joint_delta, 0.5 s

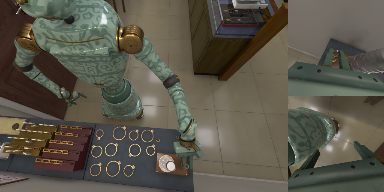R joints 6 55 -73 85 -138 31 0, 127 -320 546, -10 23 -97, 48 -84 -25, 110. L joints 23 41 9 93 58 -76 -156, 584 516 955, 76 11 -64, 15 -99 0, 19. Torso joints 328. Base. Camera 539 338 1650, -40 -6 -92, -6 100 -4

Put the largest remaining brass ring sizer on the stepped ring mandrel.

R500500500500499501500500 L493496498492492517491494 B500500500
